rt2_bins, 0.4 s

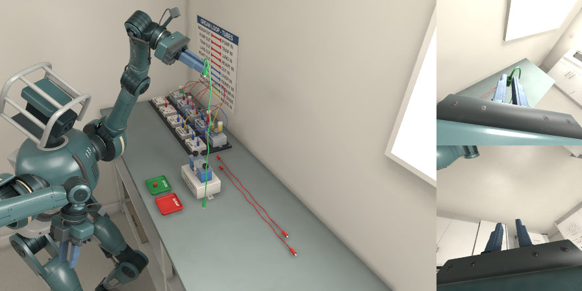R 353 -266 175, 0 -40 -91, 100 0 0, 28. L 532 167 627, 89 12 -44, 13 -99 -2, 13. Base. Camera 997 -628 973, -38 74 -55, 88 47 2

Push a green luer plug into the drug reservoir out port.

0 128 128 128 128 128 128 191 131 119 127 124 126 128 255 128 128 128
